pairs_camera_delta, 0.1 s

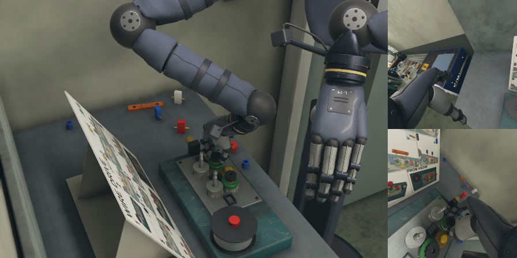R 56 65 1149, 0 78 62, -63 -49 61, 20, tips 14 29 124, 24 64 126, 6 64 125, -10 40 63, -21 39 57. L 192 59 733, 0 78 62, 26 -60 76, 96, tips 15 12 123, 21 -106 124, 4 -106 125, -13 -107 122, -28 -104 102. Camera 1739, 0 -78 -62

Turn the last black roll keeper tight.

R: position x=+0 y=-1 z=+0 rotation rx=-0.2 ry=+21.8 rz=+17.1 grip=-15 thumb thumb_x=+3 thumb_y=+19 thumb_z=-6 index index_x=-2 index_y=-10 index_z=-3 middle middle_x=-1 middle_y=-9 middle_z=-3 ring ring_x=+0 ring_y=+0 ring_z=-2 little little_x=+1 little_y=+1 little_z=-2 | L: position x=+0 y=-1 z=+0
